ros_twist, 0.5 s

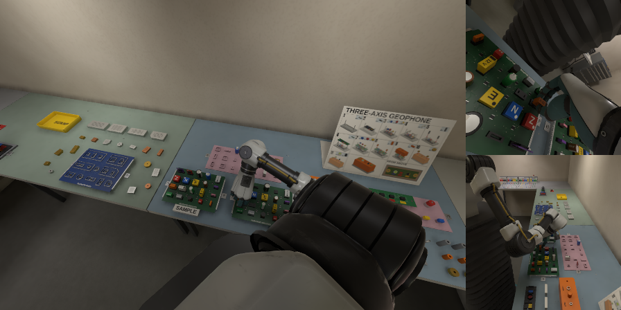R 258 -287 48, 12 14 -98, -60 80 4, 9, tips 15 35 124, 23 59 125, 6 58 125, -10 42 56, -22 42 51. Base. Head -41 52. Camera 47 -55 737, 47 -41 -78, -66 -75 0

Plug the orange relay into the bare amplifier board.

twist: {linear: {x: -0.001, y: 0.001, z: -0.011}, angular: {x: 0.00, y: 0.00, z: 0.00}}
gripper: {position: 0.000}
thumb: {thumb_x: 0.000, thumb_y: 0.000, thumb_z: 0.000}
index: {index_x: 0.000, index_y: 0.000, index_z: 0.000}
middle: {middle_x: 0.000, middle_y: 0.000, middle_z: 0.000}
ring: {ring_x: 0.000, ring_y: 0.000, ring_z: 0.000}
little: {little_x: 0.000, little_y: 0.000, little_z: 0.000}
cmd_vel: {linear: {x: 0.000, y: 0.000}, angular: {z: 0.000}}
head: {pan: 0.00, tilt: 0.00}
